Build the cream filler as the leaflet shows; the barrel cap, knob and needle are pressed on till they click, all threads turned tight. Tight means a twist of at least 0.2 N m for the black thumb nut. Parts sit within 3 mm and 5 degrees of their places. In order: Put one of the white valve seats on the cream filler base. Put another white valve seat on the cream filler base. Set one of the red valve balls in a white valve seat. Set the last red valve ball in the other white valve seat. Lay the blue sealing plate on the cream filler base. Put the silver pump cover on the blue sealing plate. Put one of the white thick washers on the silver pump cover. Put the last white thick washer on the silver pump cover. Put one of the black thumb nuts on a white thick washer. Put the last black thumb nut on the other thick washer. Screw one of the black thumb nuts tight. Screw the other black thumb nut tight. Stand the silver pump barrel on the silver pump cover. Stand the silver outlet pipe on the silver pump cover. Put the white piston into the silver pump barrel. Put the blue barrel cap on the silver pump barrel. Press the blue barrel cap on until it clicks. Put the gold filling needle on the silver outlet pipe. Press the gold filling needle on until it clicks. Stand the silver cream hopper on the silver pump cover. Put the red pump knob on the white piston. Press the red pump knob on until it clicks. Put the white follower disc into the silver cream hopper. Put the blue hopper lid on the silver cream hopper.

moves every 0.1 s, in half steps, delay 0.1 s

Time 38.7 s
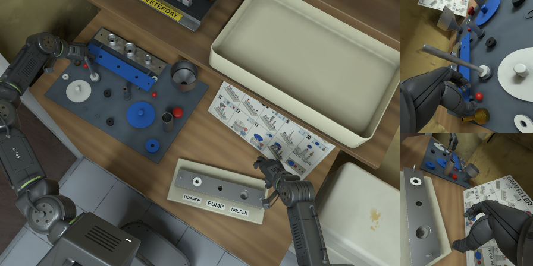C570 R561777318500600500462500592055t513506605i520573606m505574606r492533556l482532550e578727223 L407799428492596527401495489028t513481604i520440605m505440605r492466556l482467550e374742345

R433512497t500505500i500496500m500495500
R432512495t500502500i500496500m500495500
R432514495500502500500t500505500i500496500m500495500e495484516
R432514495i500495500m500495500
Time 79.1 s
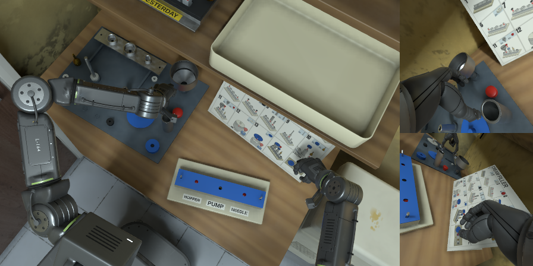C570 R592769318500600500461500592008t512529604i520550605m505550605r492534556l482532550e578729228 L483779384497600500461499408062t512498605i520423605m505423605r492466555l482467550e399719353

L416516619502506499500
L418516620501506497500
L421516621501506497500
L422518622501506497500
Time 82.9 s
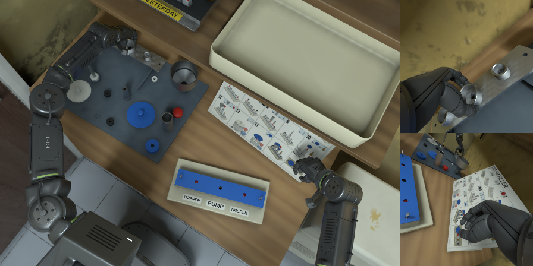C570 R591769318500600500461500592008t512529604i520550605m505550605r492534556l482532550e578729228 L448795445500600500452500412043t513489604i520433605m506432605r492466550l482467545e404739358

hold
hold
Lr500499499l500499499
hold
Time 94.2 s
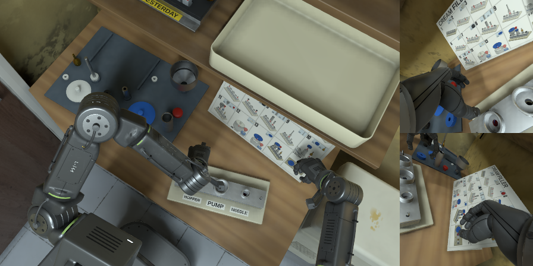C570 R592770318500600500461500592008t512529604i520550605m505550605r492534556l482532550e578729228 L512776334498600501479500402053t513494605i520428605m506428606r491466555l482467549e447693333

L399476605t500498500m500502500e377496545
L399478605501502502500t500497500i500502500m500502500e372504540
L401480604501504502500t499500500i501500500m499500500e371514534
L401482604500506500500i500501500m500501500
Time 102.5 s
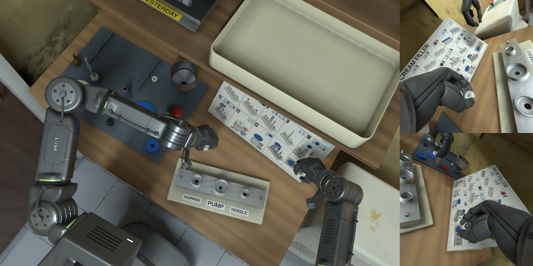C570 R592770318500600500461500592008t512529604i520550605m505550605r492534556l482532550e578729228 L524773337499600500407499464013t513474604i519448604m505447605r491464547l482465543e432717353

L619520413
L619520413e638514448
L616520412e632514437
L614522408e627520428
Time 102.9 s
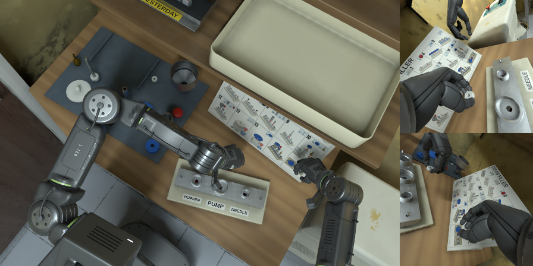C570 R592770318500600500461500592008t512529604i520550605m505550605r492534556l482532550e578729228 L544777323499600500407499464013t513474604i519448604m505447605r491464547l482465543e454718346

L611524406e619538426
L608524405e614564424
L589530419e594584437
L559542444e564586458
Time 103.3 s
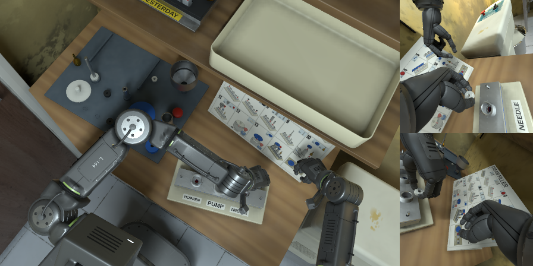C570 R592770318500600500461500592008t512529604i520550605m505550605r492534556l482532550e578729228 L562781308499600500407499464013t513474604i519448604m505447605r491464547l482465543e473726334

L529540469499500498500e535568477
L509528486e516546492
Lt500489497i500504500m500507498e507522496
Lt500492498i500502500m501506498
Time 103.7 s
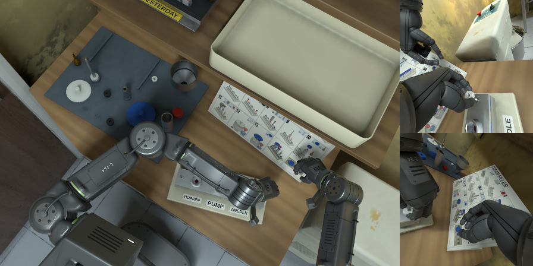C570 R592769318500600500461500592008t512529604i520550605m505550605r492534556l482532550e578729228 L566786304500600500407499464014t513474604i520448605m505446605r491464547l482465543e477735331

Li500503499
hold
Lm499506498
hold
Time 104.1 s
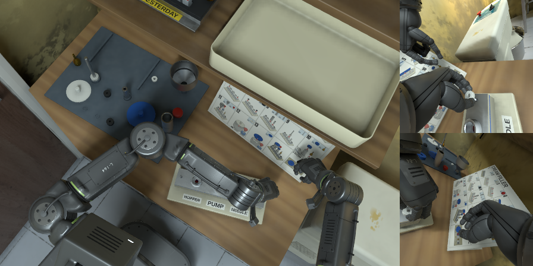C570 R592770318500600500461500592008t512529604i520550605m505550605r492534556l482532550e578729228 L566786304500600500407500464014t512474604i520448605m506446605r491464547l482465543e477735331

L496498502
L495500503
hold
L494500501
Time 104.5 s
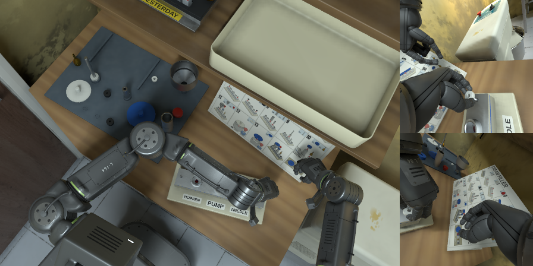C570 R592770318500600500461500592008t512529604i520550605m505550605r492534556l482532550e578729228 L566786304500600500407500464014t512474604i520448605m505447605r491464547l482465543e477735331

hold
hold
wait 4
L496504497
L496510497e502518499
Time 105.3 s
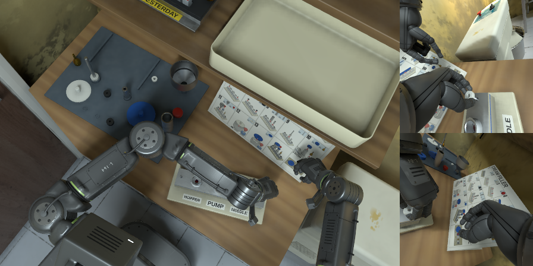C570 R592770318500600500461500592008t512529604i520550605m505550605r492534556l482532550e578729228 L566786304500600500407500464014t512474604i520448605m505447605r491464547l482465543e477735332

Re498496505 L496514497e503528501
L495514498e503530501
L496516500e501526502
L496518500
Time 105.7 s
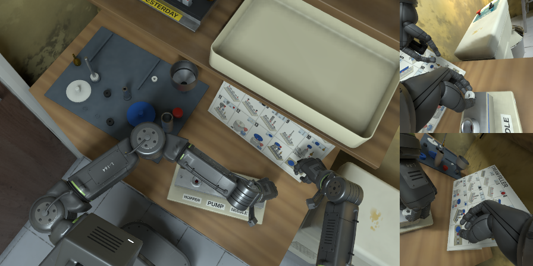C570 R592770318500600500461500592008t512529604i520550605m505550605r492534556l482532550e578729228 L566789304500600500407500464014t512474604i520448605m505447605r491464547l482465543e477739332

L497520499
L497518499t501491497m500506497e502524499
L497514499e502520499
Le502514499
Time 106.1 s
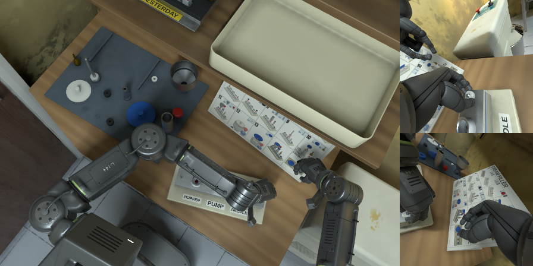C570 R592770318500600500461500592008t512529604i520550605m505550605r492534556l482532550e578728228 L566792304500600500407500464014t513474604i520448605m505447605r491464547l482465543e477743332

hold
hold
hold
L497496499t500495499i499501500m500503499
Lt500500501i500501500m500501500
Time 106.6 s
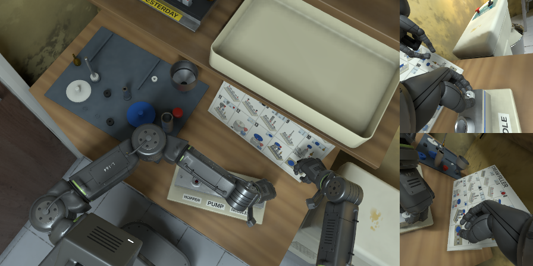C570 R592769318500600500461500592008t512529604i520550605m505550605r492534556l482532550e578728228 L566793304500600500407500464014t513474604i520448605m505447605r491464547l482465543e477743332

L497494499t500501500i500499500m500499500
Lt500501500i500498500m500498500
Lt500501499i500497500m500497500
L496490500t500503500i500497500m500497500
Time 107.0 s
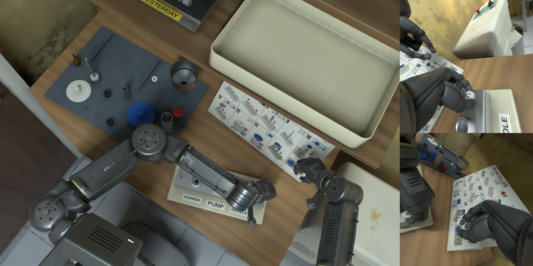C570 R592770318500600500461500592008t512529604i520550605m505550605r492534556l482532550e578728228 L566792304500600500407500464018t513476604i520446605m505445605r491464547l482465543e477743332

L496468500t500505500i500494500m500495500r500501503l500500501
L490444503t500505500i500494500m500495500l500502504
L466434525500494500500t500504500r500501506l500501503
L434440551500488500500e446454551
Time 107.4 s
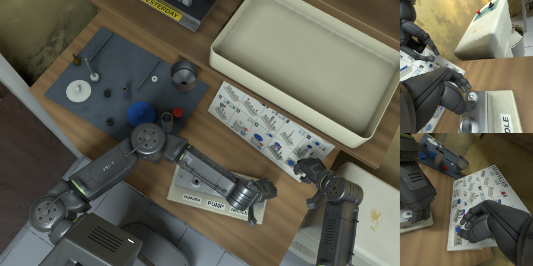C570 R592770318500600500461500592008t512529604i520550605m505550605r492534556l482532550e578728228 L565787304500600500407500464029t513481604i520440605m505439605r491465550l481466545e476739334

L409452577500482500500i500499500l501501503e423432563
L396464591500476500500r500500502e410434565
L394472599500474500500i500499500e403440560
L393474602501472502500t500501500r500500501l500500502e399448553
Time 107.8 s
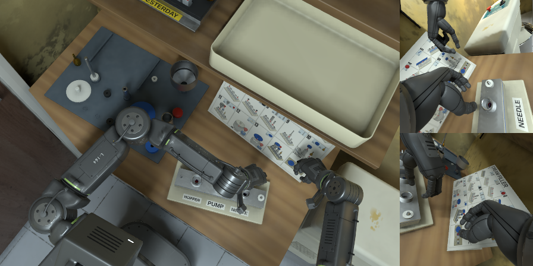C570 R592770318500600500461500592008t512529604i520550605m505550605r492534556l482532550e578728228 L554780314501600500410501456031t512483604i520439605m505438605r491466554l482467548e466731342

L394478603499472503500r500500501e396458548
L395480605499472503500e396460539
L396482607499472503500e397464532
L397484609501472502500m500499500e394470526
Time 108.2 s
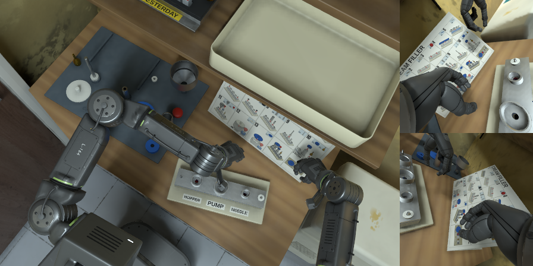C570 R592770318500600500461500592008t512529604i520550605m505550605r492534556l482532550e578728228 L535776334500600500419500441032t512483604i520438605m505438605r491466555l482467550e444722352

L396488607500472500500e393486525
L396492607500472500500e394502522
L395494605501472502500e396508516
L395498605501472502500i500499500e397512511
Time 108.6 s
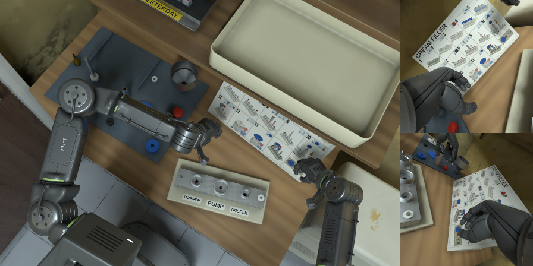C570 R592769318500600500461500592008t512529604i520550605m505550605r492534556l482532550e578728228 L518774351501600500429500429033t512483604i520438605m505438605r491466555l482467550e425721356

L394502603501472502500e399514506
L394506603500472500500e408518501
L396512602501472502500
L397514604501474502500t500501500
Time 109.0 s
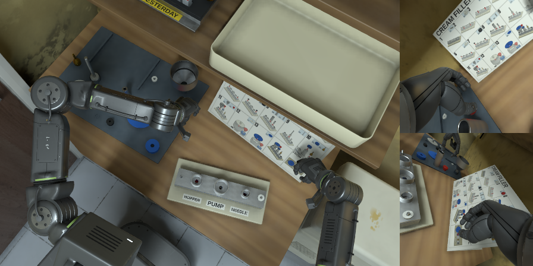C570 R592769318500600500461500592008t512529604i520550605m505550605r492534556l482532550e578728228 L503774367500600500440500420033t512483604i520437605m505437605r491466555l482467550e413723356

L401522604501480502500
L405528607500486500500
L411534610e443526490
L419540613m500499500
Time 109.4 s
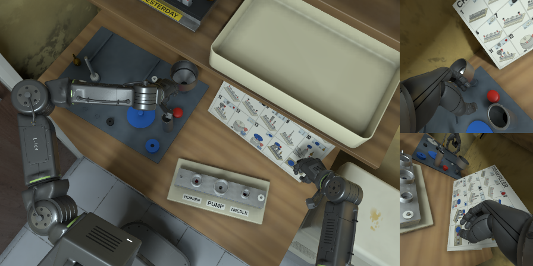C570 R592769318500600500461500592008t512529604i520550605m505550605r492534556l482532550e578728228 L485778387500600500451500413034t512484604i520437605m505437605r491466555l482467550e396729355

L433548617
L447558618
L468572614
L482582602
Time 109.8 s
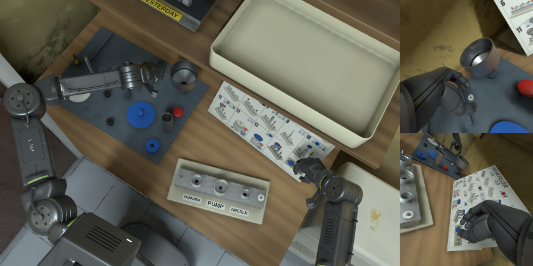C570 R591769318500600500461500592008t512529604i520550605m505550605r492534556l482532550e578728228 L475785404500600499451499413035t512484604i520437605m505437605r491466555l482467550e394732354

L493582569
L498572535
L501548511
L500524500
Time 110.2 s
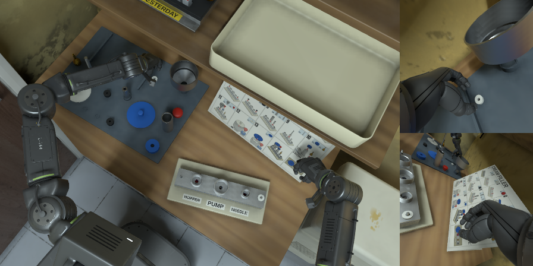C570 R592770319500600500461500592008t512529604i520550605m505550605r492534556l482532550e578728228 L472800418500600499452499412035t512484604i520437605m505437605r491466555l482467550e399739357

hold
hold
L501500497
hold
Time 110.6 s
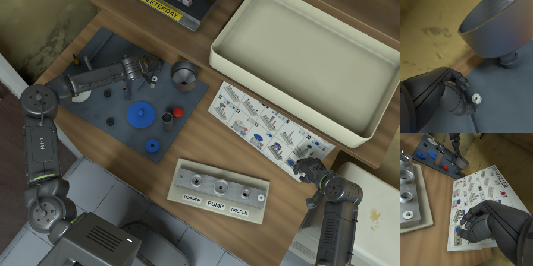C570 R592769318500600500461500592008t512529604i520550605m505550605r492534556l482532550e578728228 L473802418500600500452500412035t512484604i520437605m505437605r491466555l482467550e400740357

hold
hold
L502498495
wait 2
L501498497
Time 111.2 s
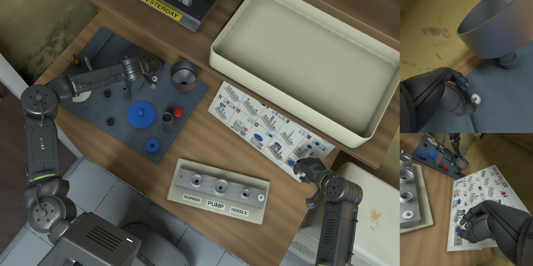C570 R592769318500600500461500592008t512529604i520550605m505550605r492534556l482532550e578728228 L473802418500600500452500413035t512484604i520437605m505437605r491466555l482467550e400740357

hold
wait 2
L496512497t500497500i500501500m500501500e504498500
L495524496t501493499i500503500m500504499r500500499l501500498
L495530496t500499500i500500501m500501500r500501500l501500500
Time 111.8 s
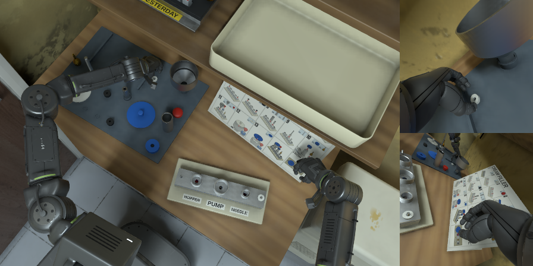C570 R592769318500600500461500592008t512529604i520550605m505550605r492534556l482532550e578728228 L473803418500600500451500413031t513481604i520438605m505438605r491466555l482467550e400739357

L496530497501500502500t500495500i500502500m500503500l501500499
L498520496t500501501i500502500m500501501l500500501
L499510498t500495500i500508499m500507500
L499504498t500497500i500511500m500511500
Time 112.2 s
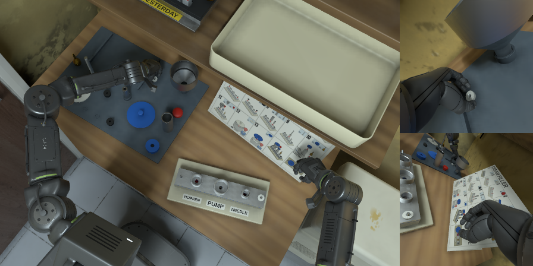C570 R592769318500600500461500592008t512529604i520550605m505550605r492534556l482532550e578728228 L473807418499600500451500413025t513479604i520442605m505441605r491467555l482468550e401741357

Lt500496500i500504500m500505500
Lt500497500i500504500m500505500
Lt500497499i500501499m500502499
Lt501491498i499504499m500504498r500499498l500499498
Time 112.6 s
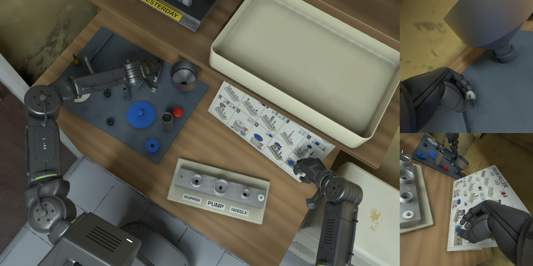C570 R592769318500600500461500592008t512529604i520550605m505550605r492534556l482532550e578728228 L473807418499600500451500413016t513477605i520448605m505447606r491467555l482467550e401741357

Lt501486496i499506498m499506497r500500497l501500498
L499486494t501486496l501500498
L499462489t501486495i499506498m500508497r500500498l501499498
L501438468t501487496m500508497r500500498l501500498
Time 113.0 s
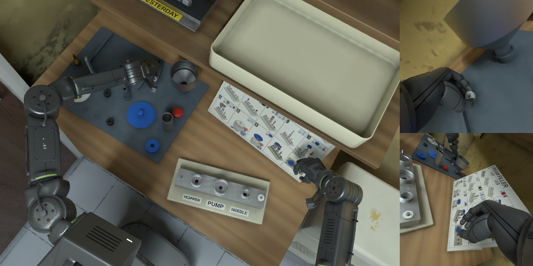C570 R592770318500600500461500592008t512529604i520550605m505550605r492534556l482532550e578728228 L473806417499600500452500413014t513475604i520449605m505448605r491466552l482467547e400740357

L504424435500496500500r500500498l500500498
L509420405500492500500t500487496r500500498l500500498
L514420389500488500500e471466488
L520424383500486500500r500499498l500499498e484464491
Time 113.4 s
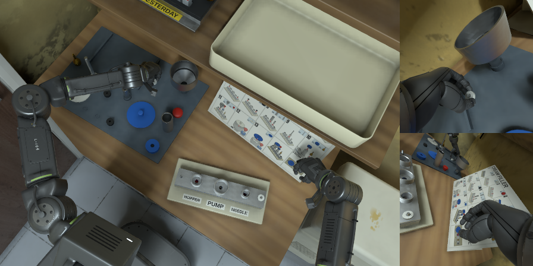C570 R591769318500600500461500592008t512529604i520550605m505550605r492534556l482532550e578728228 L474793405500600501455500411014t513475604i520449605m505448605r492466550l482467545e394736355

L525428380500486500500e497466495
L529434379498486501500e512464498
L534440376498486501500r500499498l500499499e525456500
L539450373498488501500e543436500
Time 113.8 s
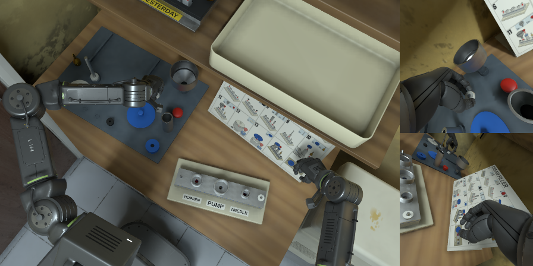C570 R592770318500600500461500592008t512529604i520550605m505550605r492534556l482532550e578728228 L479782385500600501462501407014t513475604i520449605m505448605r492465548l482466544e394729354

L545462370498488501500e568416496
L548474368500488500500e585400489
L547490367498486501500e602394480
L546502368498486501500e617392468
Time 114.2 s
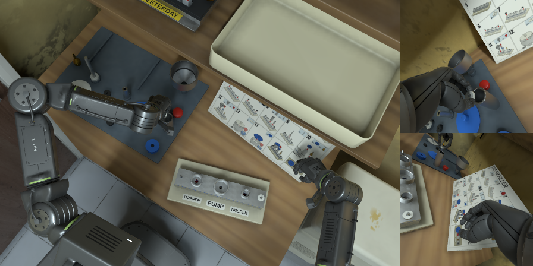C570 R592769318500600500461500592008t512529604i520550605m505550605r492534556l482532550e578728228 L487777364500600501469501405014t513475604i520449605m505448605r492465547l482465543e406715353

L543510367498486501500e629394453
L542512365498486501500e639396434
L540514366500486500500e642402414
L538514367500486500500e639422409
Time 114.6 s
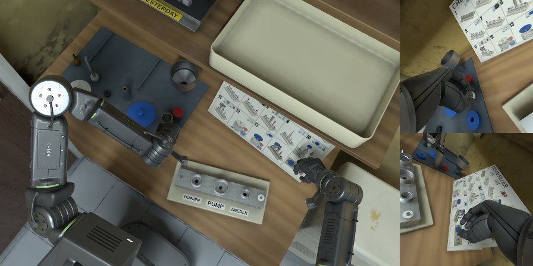C570 R592770318500600500461500592008t512529604i520550605m505550605r492534556l482532550e578728228 L495779342500600501477501403014t513475604i520449605m505448605r492465547l482465543e428697343

L535516369500486500500e630452416
L528522390498488501500e608484439
L520534426e582508466
L509536461e552516486
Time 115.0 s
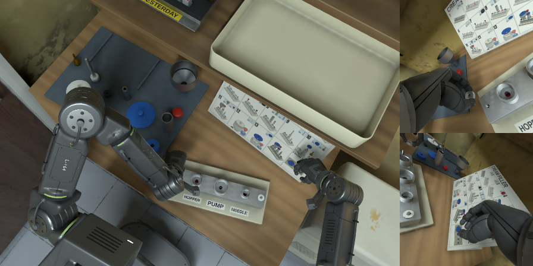C570 R592770318500600500461500592008t512529604i520550605m505550605r492534556l482532550e578728228 L500783323499600501484501401014t513475604i520449605m505448605r492465547l482465543e447691331

hold
Lt499487496r500499500
L496502497
hold
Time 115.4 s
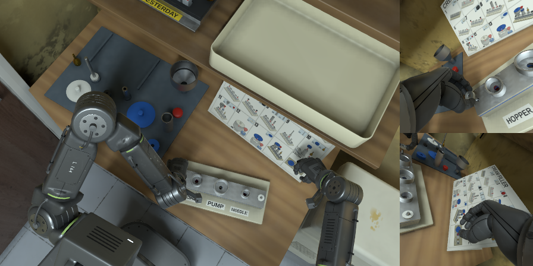C570 R592770318500600500461500592008t512529604i520550605m505550605r492534556l482532550e578728228 L501786321499600500484500401014t512475604i520449605m505448605r492464547l482465543e451693331

hold
hold
hold
L496500502
L495500503
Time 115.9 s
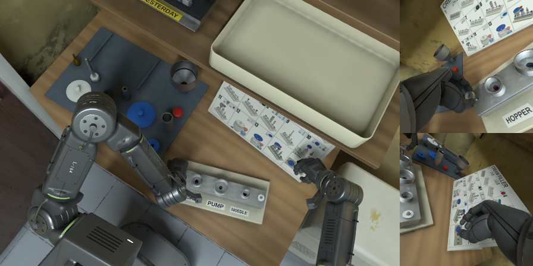C570 R592770318500600500461500592008t512529604i520550605m505550605r492534556l482532550e578728228 L501786321499600500484500401014t512475604i520449605m505448605r492464547l482465543e451693331

hold
hold
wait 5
L498506496
L499512494
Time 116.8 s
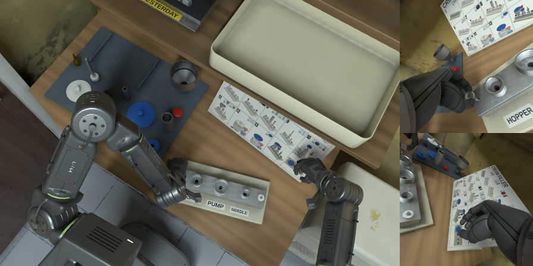C570 R592770318500600500461500592008t512529604i520550605m505550605r492534556l482532550e578728228 L500786321499600500484500401014t512475604i520449605m505448605r492464547l482465543e450693331

L499514494
L500514496
L499516498
L497520499
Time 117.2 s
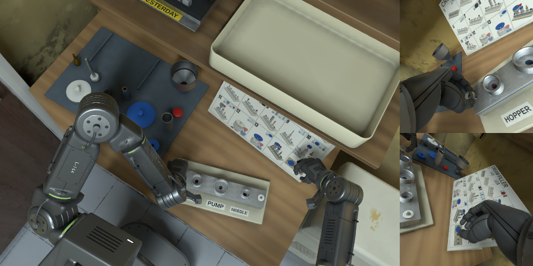C570 R592770318500600500461500592008t512529604i520550605m505550605r492534556l482532550e578728228 L501789321499600500484500401014t512475604i520449605m505448605r492464547l482465543e453694331

L497522499
L497520499
L497514499
hold
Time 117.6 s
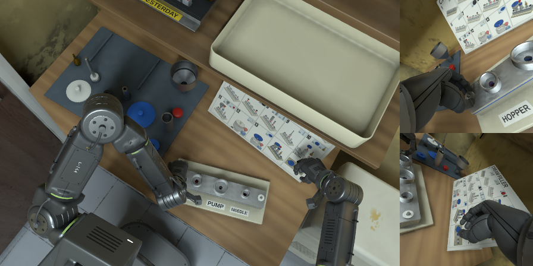C570 R592770318500600500461500592008t512529604i520550605m505550605r492534556l482532550e578728228 L501792321499600500484500401014t512475604i520450605m505447605r492464547l482465543e455697331

hold
Lt501489497i499504499
Lt501492498i500503499m500507497
hold
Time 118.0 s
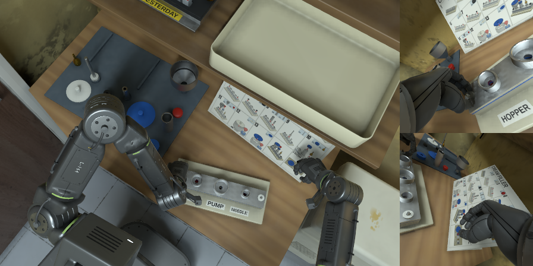C570 R592770318500600500461500592008t512529604i520550605m505550605r492534556l482532550e578728228 L501793321499600500484500401014t512475604i520449605m505448605r492464547l482465543e455697331

L497498499t500496499i500502500m500504499
L497496499t499500500i499500500m499500500
Lt499500500i499499500m500499500
L497496499t500501500i500498500m500498500
